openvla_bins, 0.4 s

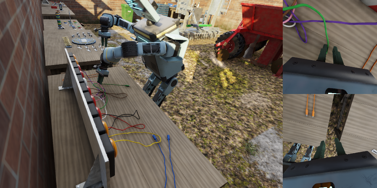R -348 -459 1414, -15 84 52, -79 -41 45, 32. L -342 -93 1231, -33 88 34, -68 -47 57, 20. Base. Camera 686, 9 -82 -57

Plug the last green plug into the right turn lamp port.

128 128 128 128 128 128 74 132 118 122 128 128 128 74 128 128 128
